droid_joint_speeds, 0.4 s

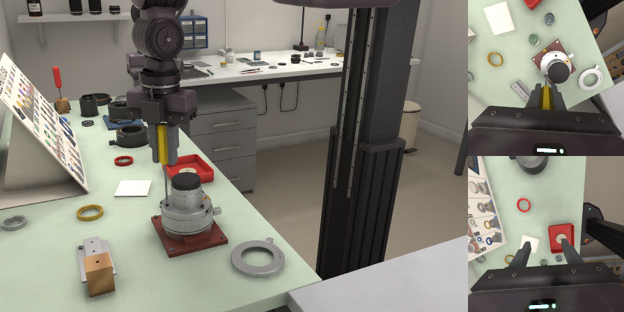R joints 88 49 -115 115 -67 -12 64, 386 -200 182, 1 0 -100, -100 1 -1, 62. L joints 101 18 -133 100 -49 4 -141, 443 98 169, 0 1 -100, -76 65 0, 20. Torso joints 913. Base. Camera 611 774 471, -38 -84 -40, -91 41 1

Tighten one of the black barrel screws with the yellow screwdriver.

[0.01, 0.01, 0.01, 0.02, -0.01, 0.00, 0.01, 0.43, -0.07, 0.14, 0.24, 0.03, -0.23, -0.05, 0.53, 1.00, -0.006, 0.000, 0.000, 0.000]
